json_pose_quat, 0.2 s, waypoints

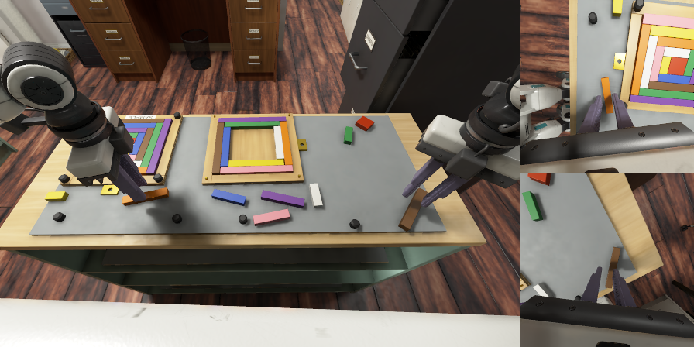R 379 -316 63, 1 -1 -100, -58 -81 1, 26. L 383 270 52, 0 0 -100, 96 27 0, 26. Base. Head 2 55. Camera 142 2 462, 58 2 -82, 3 -100 0
{"right": {"position": [0.379, -0.316, 0.063], "rotation": [0.005, 0.952, -0.306, 0.005], "gripper": 0.026}, "left": {"position": [0.383, 0.270, 0.052], "rotation": [0.002, 0.603, 0.798, 0.000], "gripper": 0.026}, "base": [0.000, 0.000, 0.000], "head": [0.029, 0.958]}

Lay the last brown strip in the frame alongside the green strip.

{"right": {"position": [0.371, -0.328, 0.053], "rotation": [-0.002, 0.945, -0.327, -0.003]}, "left": {"position": [0.383, 0.270, 0.053], "rotation": [0.001, 0.604, 0.797, 0.001], "gripper": 0.025}}
